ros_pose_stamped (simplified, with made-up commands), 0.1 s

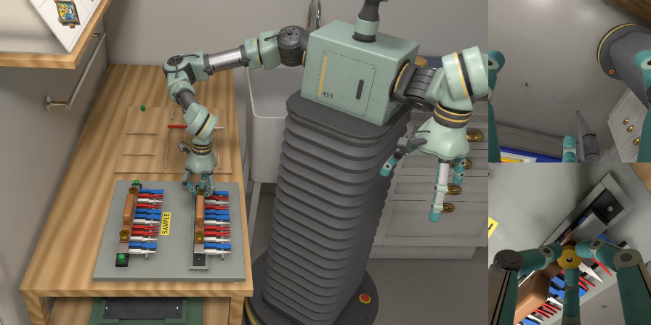R 418 -267 869, 0 0 -100, -78 62 0, 20, tips 0 -17 146, 16 6 145, -15 12 147. L 511 366 1260, 0 0 -100, 0 -100 0, 142, tips 0 82 147, 71 -41 147, -71 -41 147. Base. Camera 1352 494 1818, -69 -45 -57, -59 81 7
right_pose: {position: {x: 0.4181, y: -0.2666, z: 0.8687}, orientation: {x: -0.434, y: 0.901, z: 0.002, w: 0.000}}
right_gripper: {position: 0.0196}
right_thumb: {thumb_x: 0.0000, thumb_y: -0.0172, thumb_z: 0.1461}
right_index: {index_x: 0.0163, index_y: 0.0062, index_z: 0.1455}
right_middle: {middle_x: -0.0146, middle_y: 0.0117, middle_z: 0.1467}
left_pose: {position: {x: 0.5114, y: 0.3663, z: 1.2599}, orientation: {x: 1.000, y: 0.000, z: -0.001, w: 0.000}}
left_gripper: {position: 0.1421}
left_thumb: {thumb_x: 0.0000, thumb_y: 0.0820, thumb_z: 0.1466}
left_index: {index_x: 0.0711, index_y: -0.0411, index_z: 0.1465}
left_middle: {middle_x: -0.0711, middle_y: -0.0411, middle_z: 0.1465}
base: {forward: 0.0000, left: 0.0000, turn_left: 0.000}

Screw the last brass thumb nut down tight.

right_pose: {position: {x: 0.4179, y: -0.2662, z: 0.8684}, orientation: {x: -0.455, y: 0.890, z: 0.002, w: 0.000}}
right_gripper: {position: 0.0052}
right_thumb: {thumb_x: 0.0010, thumb_y: 0.0018, thumb_z: 0.1360}
right_index: {index_x: -0.0142, index_y: 0.0066, index_z: 0.1295}
right_middle: {middle_x: 0.0050, middle_y: -0.0158, middle_z: 0.1276}
left_pose: {position: {x: 0.5113, y: 0.3665, z: 1.2598}, orientation: {x: 1.000, y: 0.000, z: -0.001, w: 0.001}}
base: {forward: 0.0001, left: 0.0000, turn_left: 0.000}
